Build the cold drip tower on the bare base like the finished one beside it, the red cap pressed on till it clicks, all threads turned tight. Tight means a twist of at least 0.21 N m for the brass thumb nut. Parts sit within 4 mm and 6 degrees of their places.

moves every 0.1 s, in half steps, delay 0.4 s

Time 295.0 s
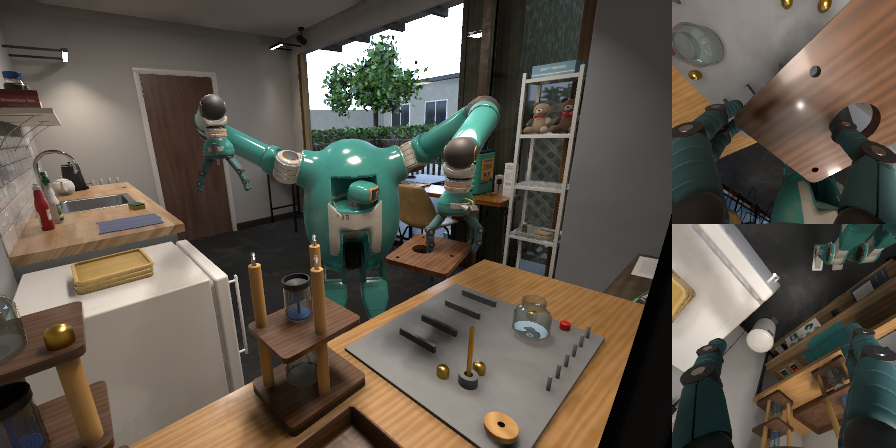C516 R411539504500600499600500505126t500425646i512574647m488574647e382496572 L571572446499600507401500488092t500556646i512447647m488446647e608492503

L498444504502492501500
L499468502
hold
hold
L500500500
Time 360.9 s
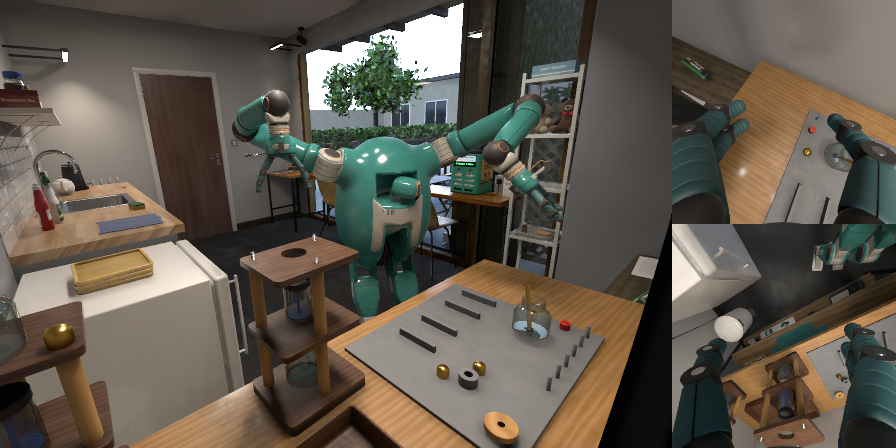C516 R460539495500600499597500523126t500425646i512574647m488574647e419496557 L653564475561571464453496412087t500557646i512452647m488454647e665491544

Lt500499500i500501500m500501500 B501499499
Lt500498500 B503495495
Lt500492500i500505500m500505500 B506489487
Lt500500499i500499500m500499500 B511482479
Lt500500499 B515476473
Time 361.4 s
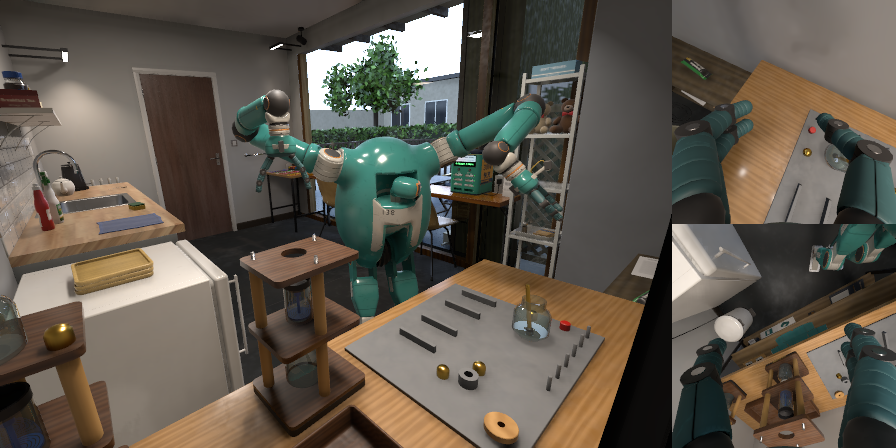C516 R460539495500600499597500523126t500425646i512574647m488574647e419496557 L653564475561571464453496412071t500547646i512459647m488458646e665491544

Lt500502500 B517471468
B518467464
B519466462
B519467462
B518468464
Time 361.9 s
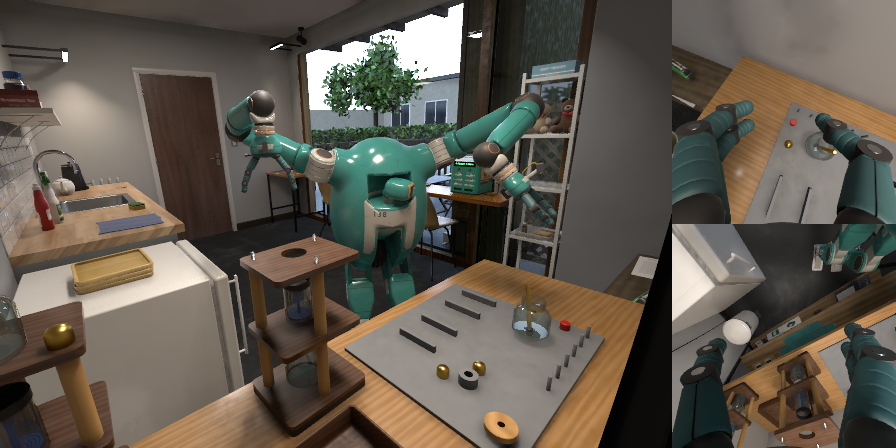C516 R446539494500600499599500516126t500425646i512574647m488574647e412496559 L638564461558571460447496416069t500544645i512458647m488458647e656491531

B516472469
B513477474
B510483480
B506490488
B503496495
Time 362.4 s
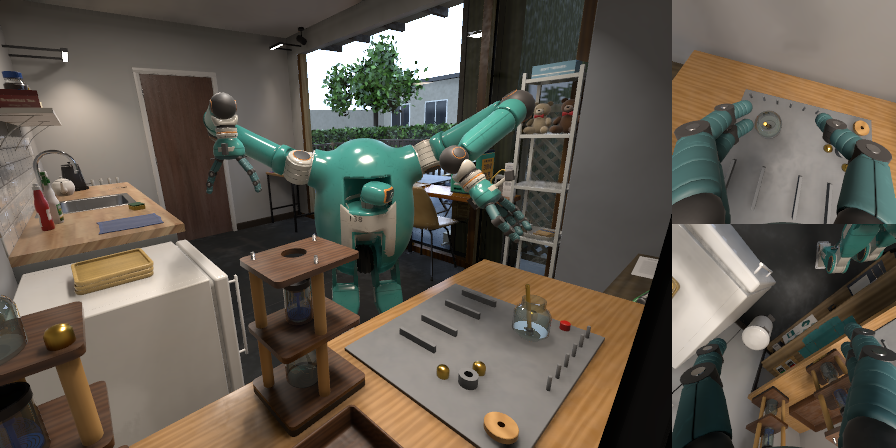C516 R419539496500600499600500502126t500425646i512574647m488574647e394496565 L603564436552571452435497424070t500544646i512458647m488457647e632491503

B506495493
B513488483
B522480471
B530473462
B534469457
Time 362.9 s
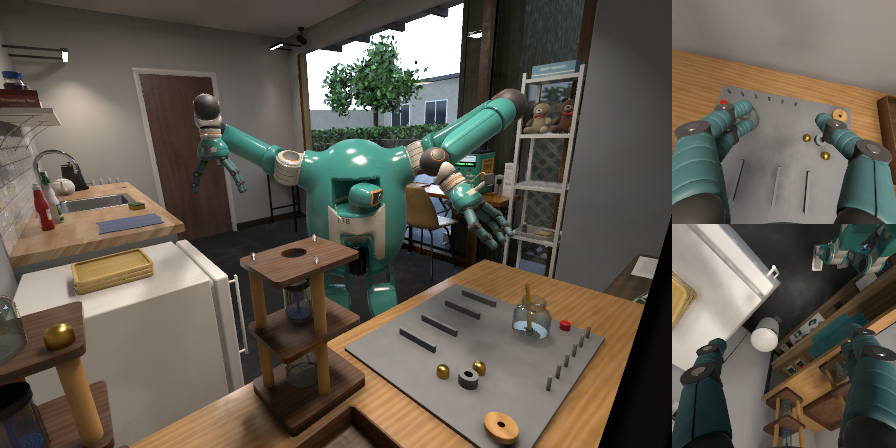C516 R409539498500600499600500496126t500425646i512574647m488574647e386496568 L590564428550571449431496428070t500544646i512457647m488457647e620491491

B536467453
B534468454
B531471459
B526476467
B518484477
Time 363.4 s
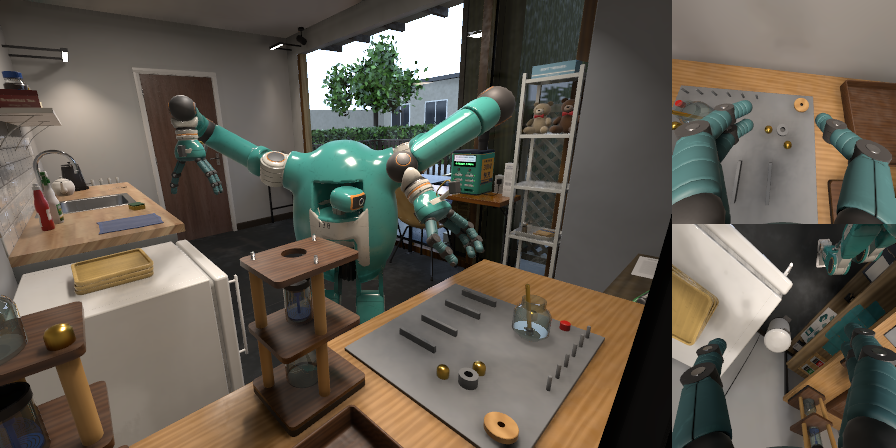C516 R388539499500600499599500483126t500425646i512574647m488574647e376496571 L558564405542571443422497437070t500544646i512457647m488457647e600491468

B508492488
hold
hold
hold
hold
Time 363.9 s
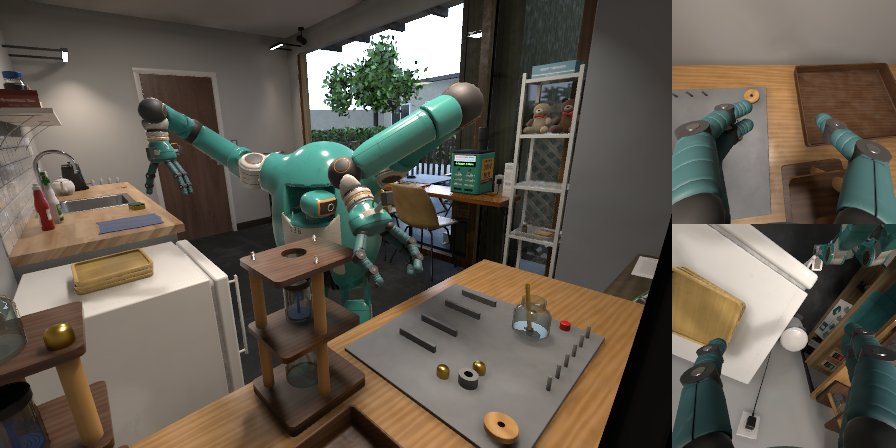C516 R367540502500600499596500471126t500425646i512574647m488574647e364496576 L524564388535571439415497448070t500544646i512457647m488457647e570491442

hold
hold
hold
hold
hold
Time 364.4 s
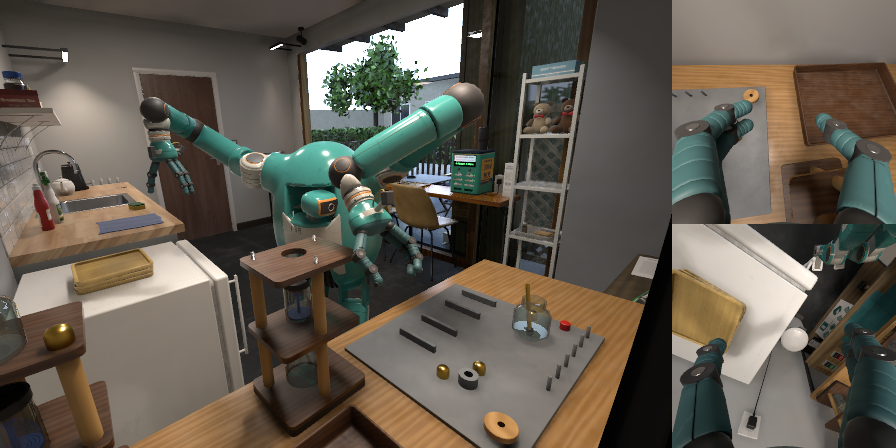C516 R368539503500600499596500471126t500425646i512574647m488574647e364496577 L525564389535571438415496448070t500544646i512457647m488457647e570491442

L501502498
L514514493505500503500
L530530487512498508500
L545548479518498513500
L555560472522498515500
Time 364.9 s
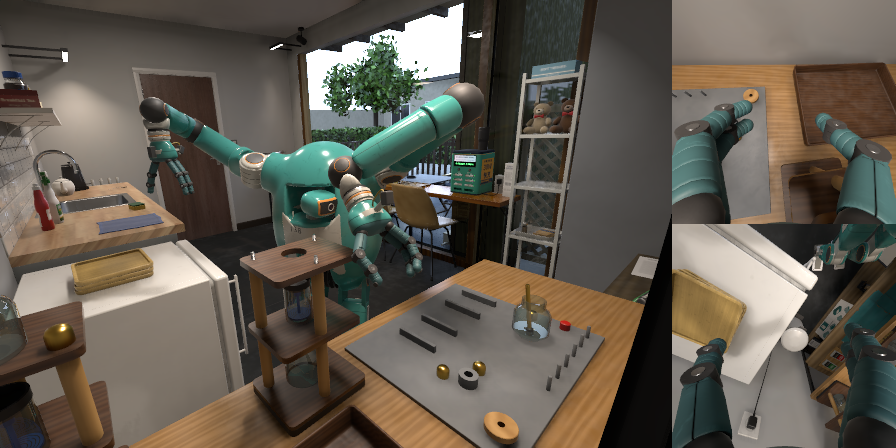C516 R368539503500600499596500471126t500425646i512574647m488574647e364496577 L525564389535571438415496448070t500544646i512457647m488457647e570491442

L562566471526498514500
L562566471526498516500
L563566469526498516500
L562568471526498516500e518530499
L564568470526498516500e512530497
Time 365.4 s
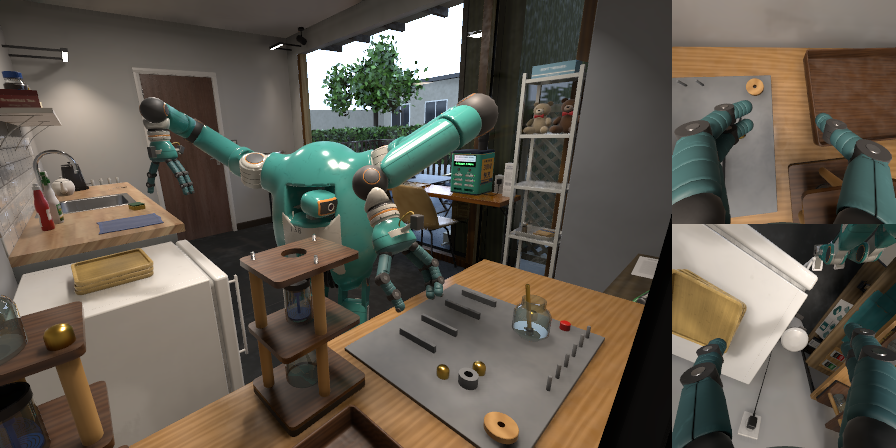C516 R368539503500600499596500471126t500425646i512574647m488574647e364496577 L535576384529582451416497446070t500544646i512457647m488457647e578496443

L563568469526498516500
L563570469527498517500
L562568471526498516500
L559564472524498515500
L551556475521498512500
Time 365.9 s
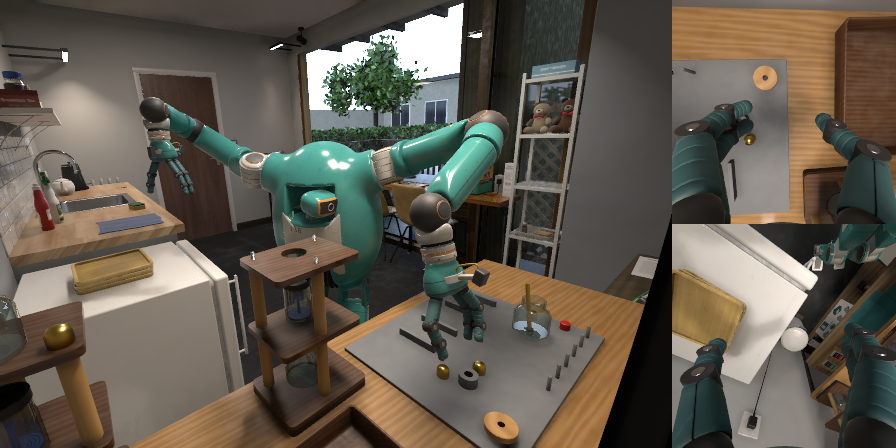C516 R368539503500600499596500471126t500425646i512574647m488574647e364496577 L553595376516595474418498443070t500544646i512457647m488457647e585505444

L539542483515500509500
L525526489510500507500
L513514495
L503504497
hold
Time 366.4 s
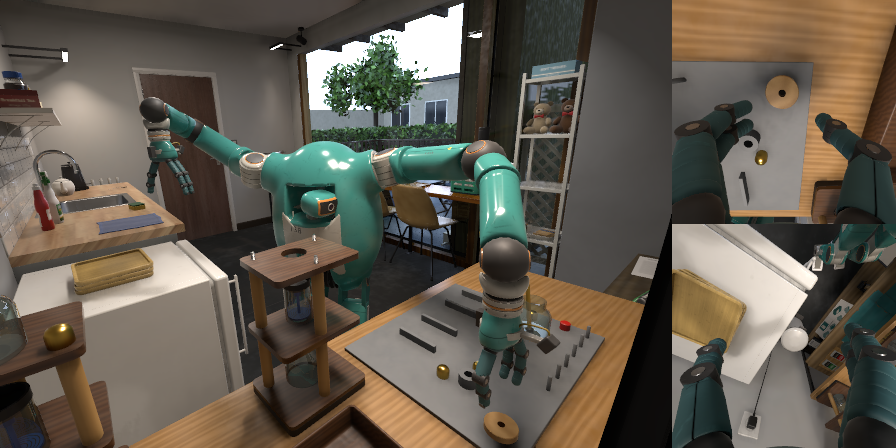C516 R368539503500600499596500471126t500425646i512574647m488574647e364496577 L568613370502600497420500441070t500544646i512457647m488457647e582521438

hold
hold
L497522497
L495542496
L495556497
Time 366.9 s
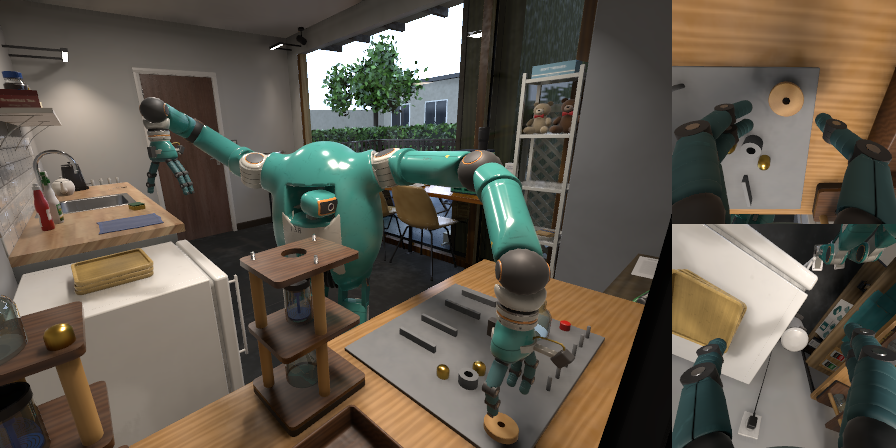C516 R368539503500600499596500471126t500425646i512574647m488574647e364496577 L570615369500600500420500441070t500544646i512457647m488457647e580527436

L496558498
L498548499
L501534498
L500518500
L500506500
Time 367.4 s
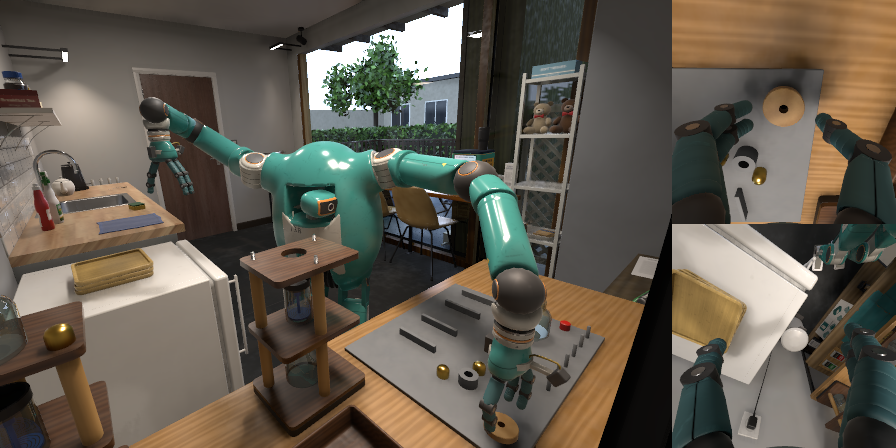C516 R368539503500600499596500471126t500425646i512574647m488574647e364496577 L569625368500600500420500441070t500544646i512457647m488457647e578532435

hold
hold
hold
Lt500495500i500505500m500505500
hold
Lt500495500i500505500m500505500
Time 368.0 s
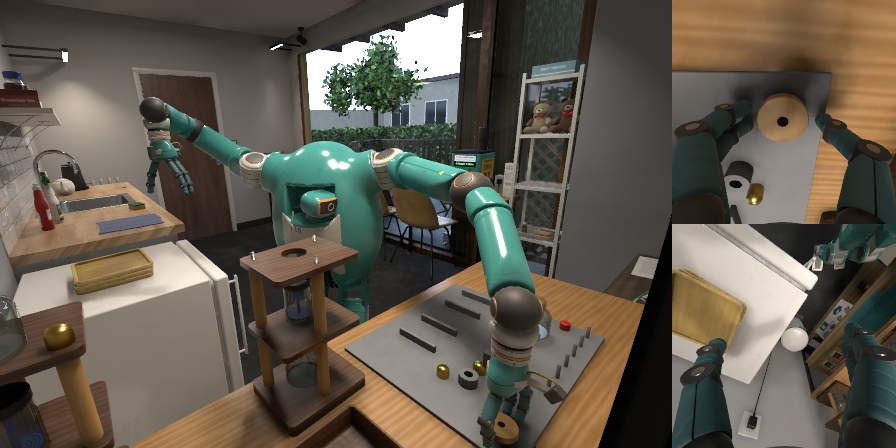C516 R368539503500600499596500471126t500425646i512574647m488574647e364496577 L569631368500600500420500441070t500544646i512457647m488457647e575538434

Lt500495500i500505500m500505500
Lt500495500i500505500m500505500
Lt500495500i500505500m500505500
Lt500495500i500505500m500505500
Lt500495500i500505500m500505500
Lt500499500i500501500m500501500
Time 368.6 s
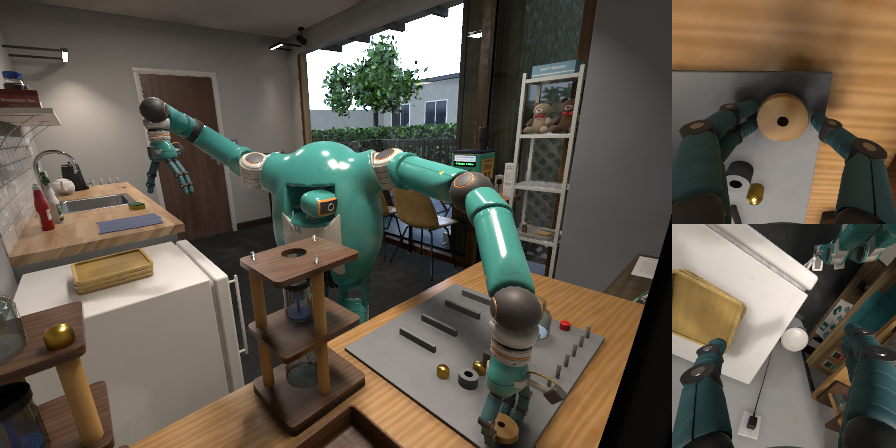C516 R368539503500600499596500471126t500425646i512574647m488574647e364496577 L569631368500600500420500441057t500538646i512463647m488463647e575538434

Lt500492498i500506499m500506499
Lt500484496i500511498m500512498
Lt500479494i500516496m500516496
L500488500
L500466500t500479494i500517496m500517496
L492444507i500516496
L481428522
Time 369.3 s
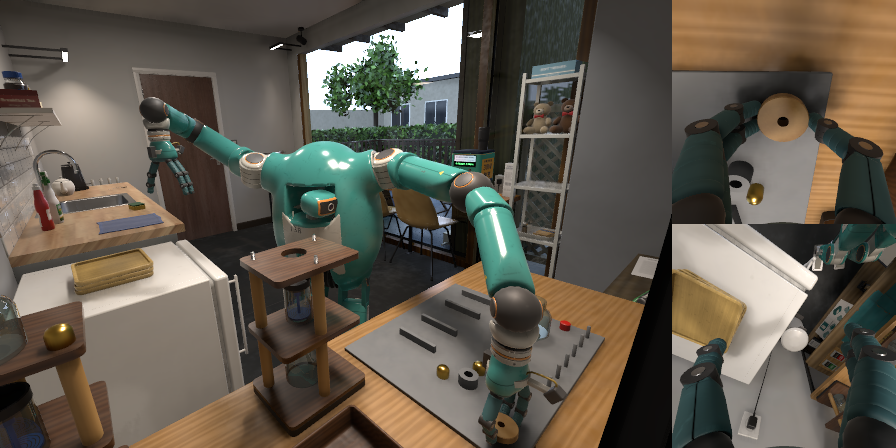C516 R368539503500600499596500471126t500425646i512574647m488574647e364496577 L569631368500600500420500441049t500534645i512468647m488467647e575538434

L469420534500498500500e532422521
L458420542e528422524
L453422549
L452420551
L457420546
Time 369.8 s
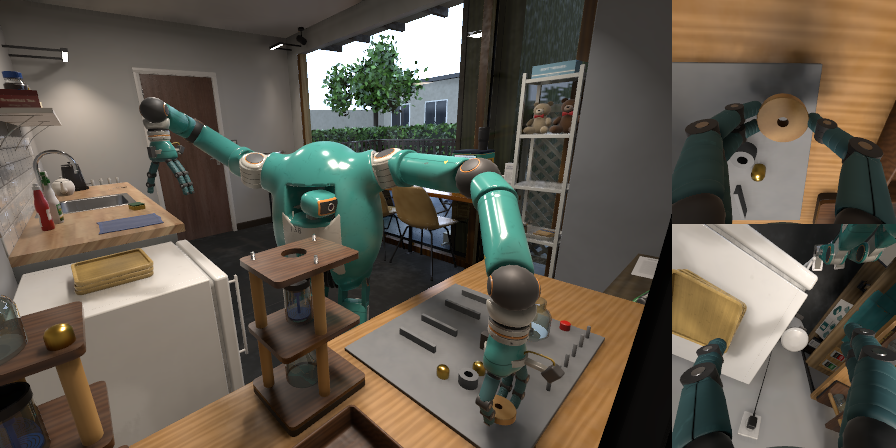C516 R368539503500600499596500471126t500425646i512574647m488574647e364496577 L567620370500600500420500441048t500533645i512468646m488467647e580528436

L457428544502498501500
L465442537
L475458526
L487476514
L493490506
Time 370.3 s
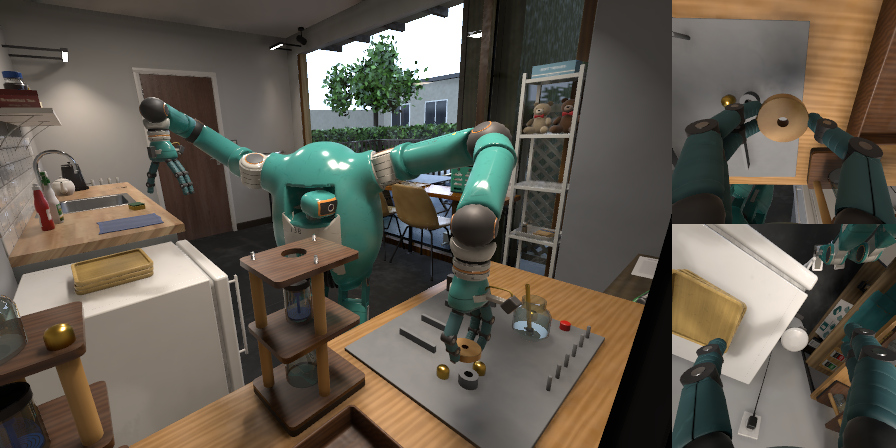C516 R368539503500600499596500471126t500425646i512574647m488574647e364496577 L555598383500600499420500440048t500533645i512468646m488467647e588510444

L497498501
hold
hold
B498501504
B491505517
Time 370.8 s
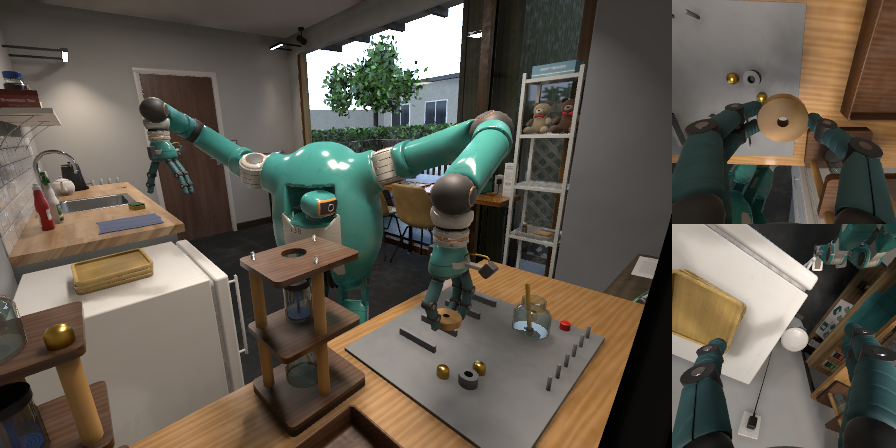C516 R368539503500600499596500471126t500425646i512574647m488574647e364496577 L549588389500600500421500439047t500533645i512468646m488467647e590506447

B481509534
B472513549
B466516559
B464517564
B464516563
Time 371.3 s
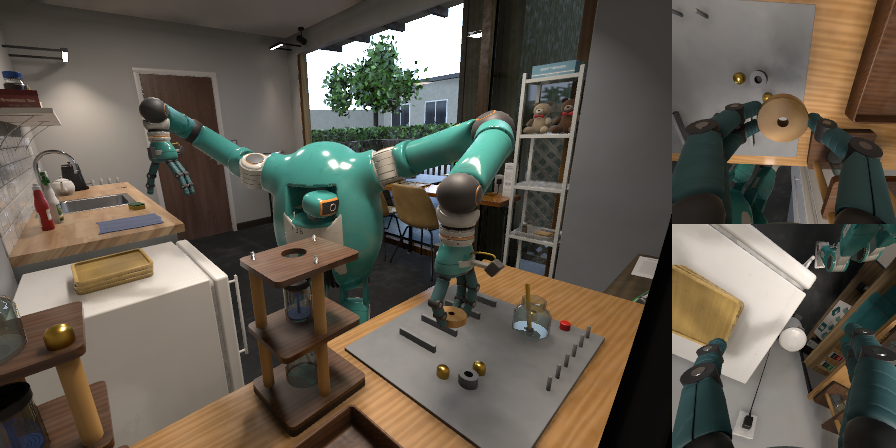C516 R370540500500600500597500474126t500425646i512574647m488574647e364496576 L555588392500600500423501436047t500533645i512468646m488467647e592506450

L498500499 B468514556
B475511545
B484507531
B493503514
hold
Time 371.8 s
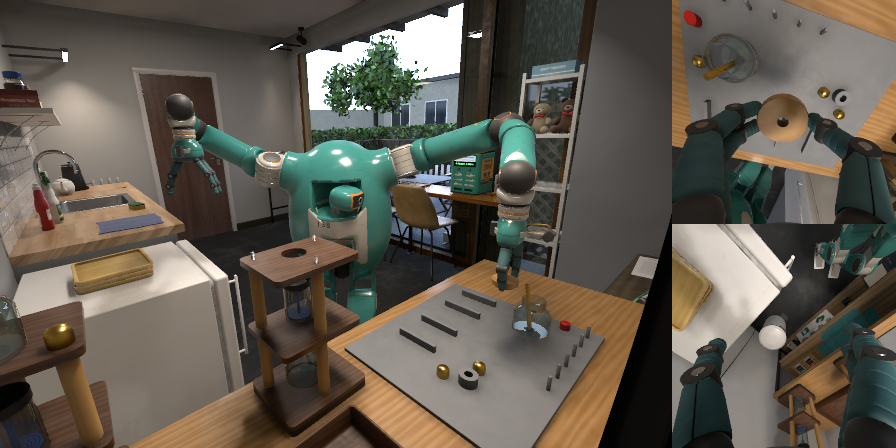C516 R394539492500600499600500496126t500425646i512574647m488574647e370496563 L599588429500600500439500421047t500533645i512468646m488467647e620506491

L497500497501500498500
hold
hold
L502500501
hold
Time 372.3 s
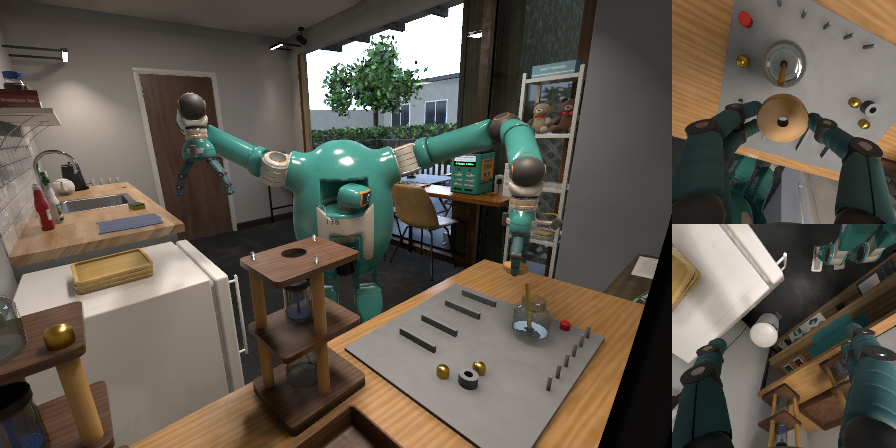C516 R401539489500600499600500504126t500425646i512574647m488574647e373496558 L610588442500600500446500416047t500533645i512468646m488467647e629506511

hold
hold
hold
hold
hold
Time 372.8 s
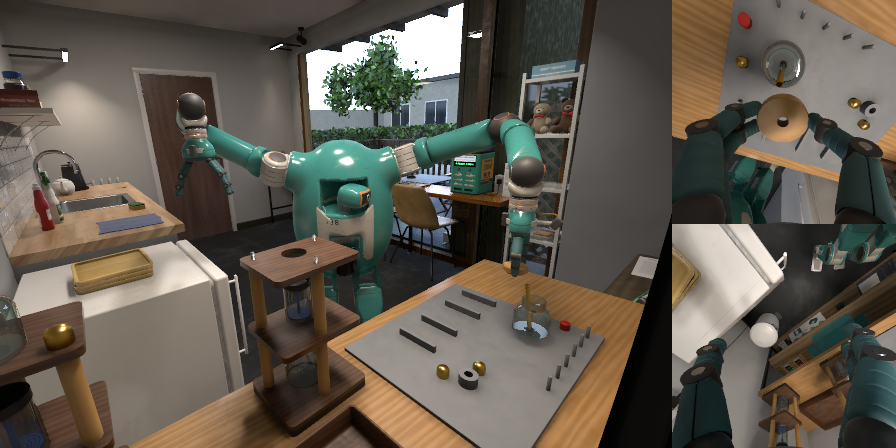C516 R401539489500600499600500504126t500425646i512574647m488574647e373496558 L610588442501600500446500416047t500533645i512468646m488467647e629506510

hold
L516506494
L534512489
L535516487
L527518490499500502500
L516520494
L508520497
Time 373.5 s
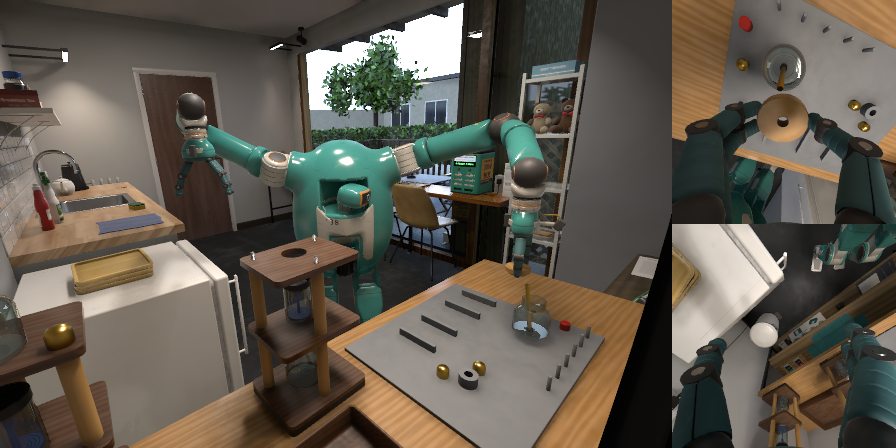C516 R401539489500600499600500504126t500425646i512574647m488574647e373496558 L613589441501600500446500416047t500533645i512468646m488467647e629506510

L503518499
L500516500
L500518500
L499516502
L500508500
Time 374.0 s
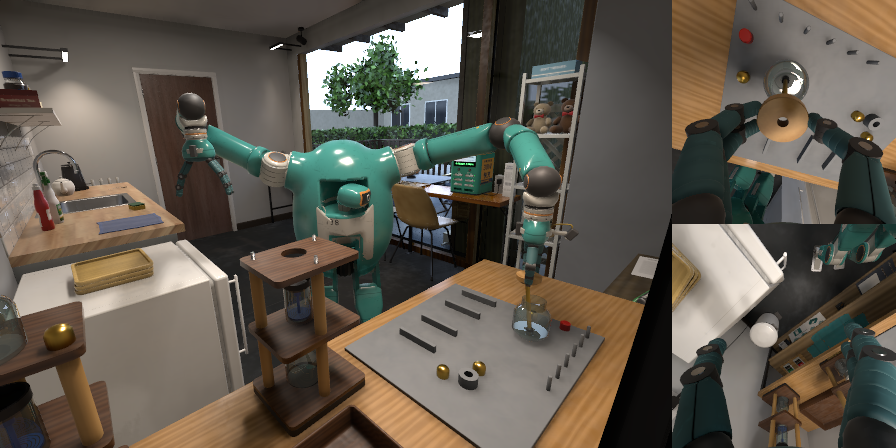C516 R401539489500600499600500504126t500425646i512574647m488574647e373496558 L618594439500600500445500416047t500533645i512468646m488467647e629509509

hold
hold
hold
L504504495
L510506489
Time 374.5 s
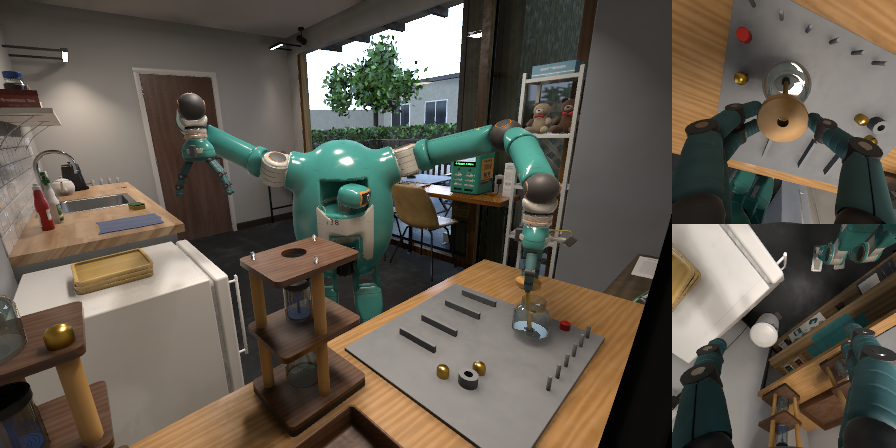C516 R401539489500600499600500504126t500425646i512574647m488574647e373496558 L618598439500600500446500416047t500533645i512468646m488467647e629511508

L512508488
L512508488
L510512492
L505518494
L503522497
L501522498
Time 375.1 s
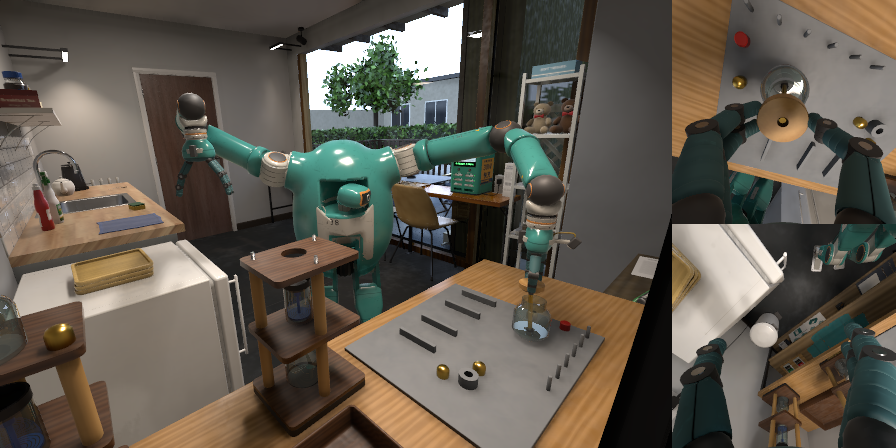C516 R401539489500600499600500504126t500425646i512574647m488574647e373496558 L620599438500600500445500416047t500533645i512468646m488467647e629512506

L500522500
L500520500
L502512501
hold
hold
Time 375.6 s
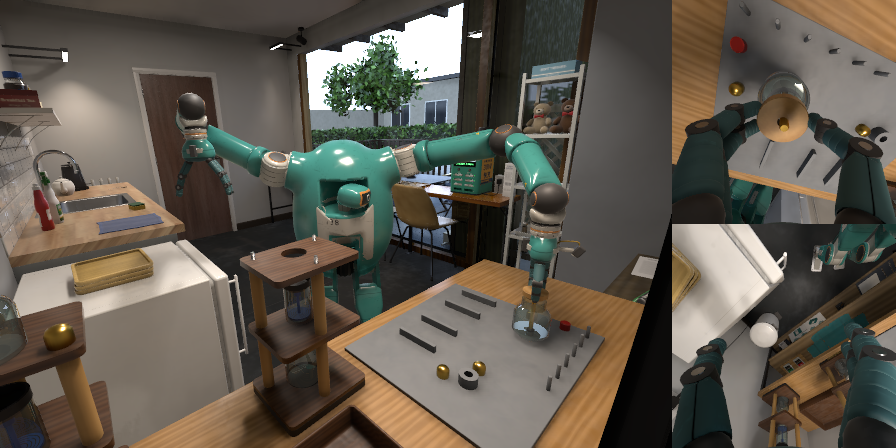C516 R401539489500600499600500504126t500425646i512574647m488574647e373496558 L621604436500600500445500416047t500533645i512468646m488467647e628515504

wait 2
Lt500490498i500508498m500509498
Lt500499500i500501500m500501500
Lt500501500i500499500m500498500
Lt500502500i500497500m500497500
Lt500503500i500496500m500496500
Lt500507500i500492500m500493500
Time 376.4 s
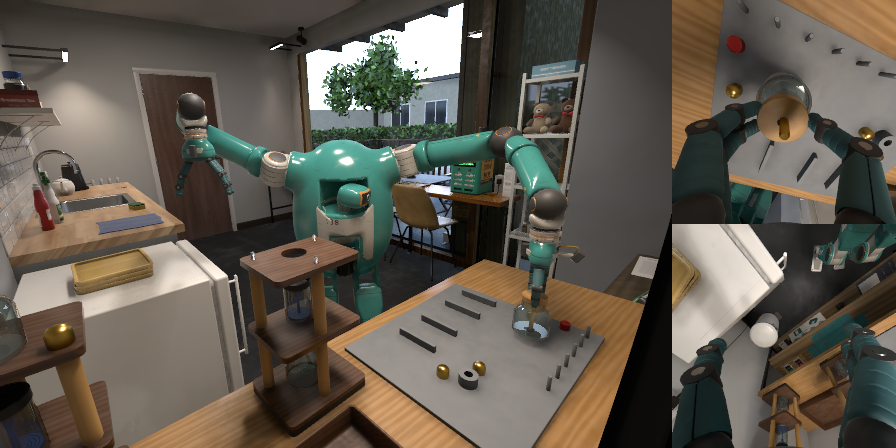C516 R401539489500600499600500504126t500425646i512574647m488574647e373496558 L621606436500600500446500416048t500533645i512468646m488467646e628516504

hold
Lm500496500
Li500498500
hold
L498492499
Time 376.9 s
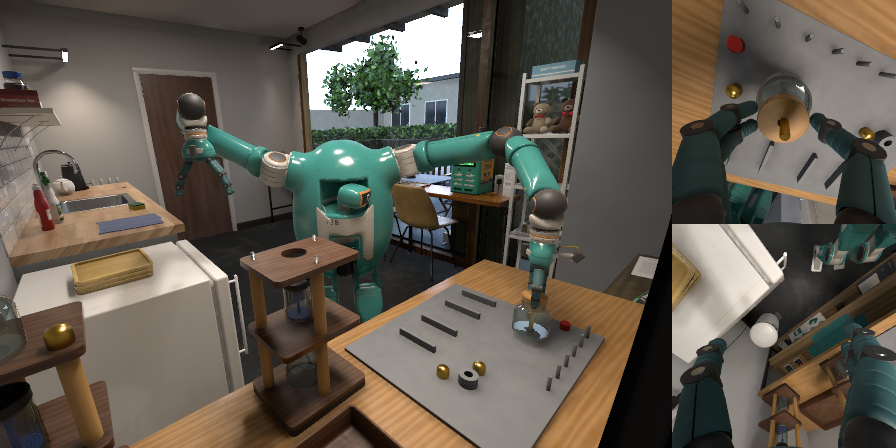C516 R401539489500600499600500504126t500425646i512574647m488574647e373496558 L621606436500600500446500416060t500539645i512462647m488461647e628516504

L498476499
L500462500
L502454501
L500456500e500478509
L498466499e497480505
L500480500
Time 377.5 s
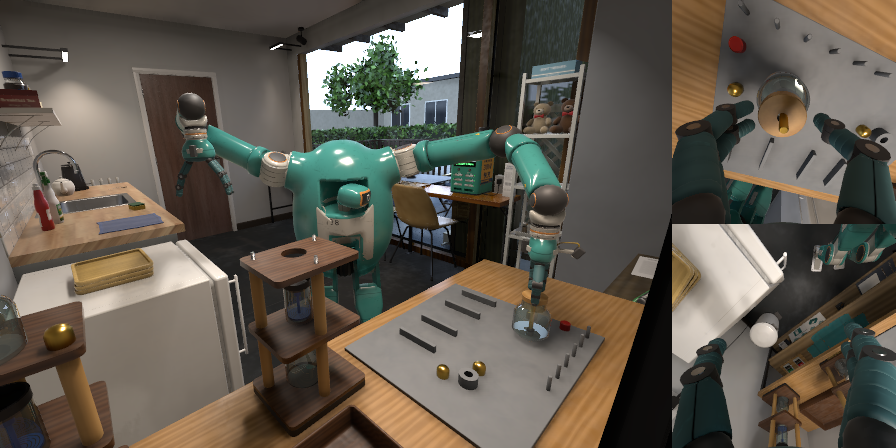C516 R401539489500600499600500504126t500425646i512574647m488574647e373496558 L621603436500600500446500416066t500542645i512459647m488459647e628515504

hold
hold
hold
hold
L505474503t500491500i500508500m500508500
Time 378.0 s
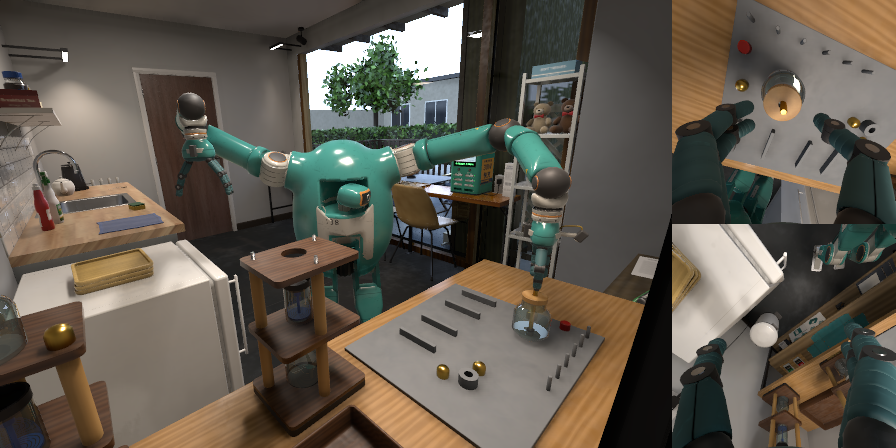C516 R401539489500600499600500504126t500425646i512574647m488574647e373496558 L621594436500600500446500416066t500542645i512459647m488459647e628510506

L519458507500498500500t500488500i500512500m500512500
L548486511500496500500t500488500i500512500m500512500
L576532517500496500500t500498500i500502500m500502500
L587558521500496500500t500490498i500508499m500508499
L584566519500496500500t500498500i500501500m500502500
L569574517500496500500t500489497i500508498m500508498
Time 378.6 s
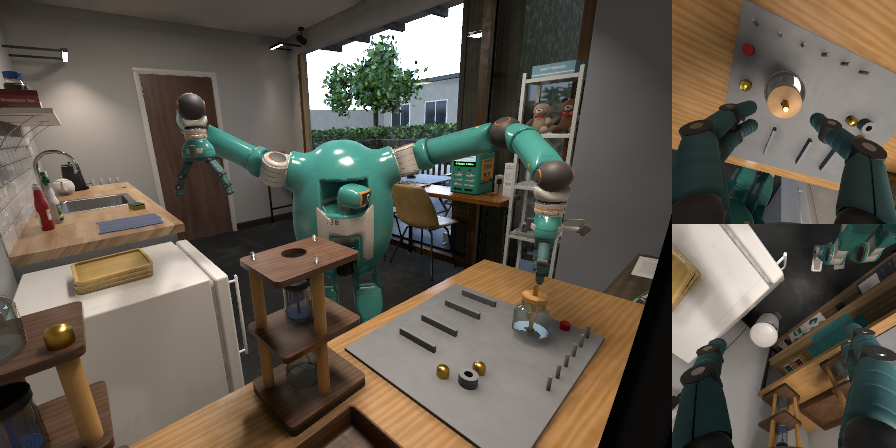C516 R401539489500600499600500504126t500425646i512574647m488574647e373496558 L623589437500600500446499416054t500536646i512465647m488465647e629509508

L553578514501496498500t500501501i500501500m500501500
L530568507t500494499i500505499m500505499
L513550501t500504501i500499501m500499501
L502526501t500503501
L500508500
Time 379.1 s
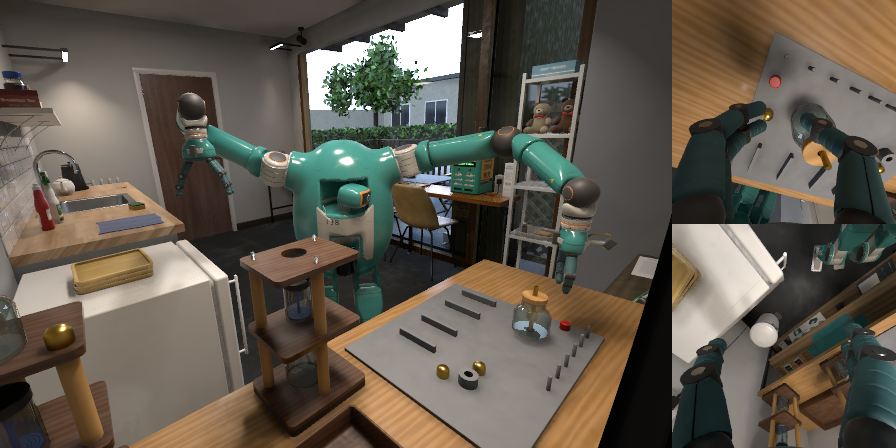C516 R402539489500600499600500504126t500425646i512574647m488574647e373496558 L644604442499600500449500414035t500526645i512473646m488473646e632517510

hold
hold
hold
L500522500500498500500e495506491
L500544500e491518485
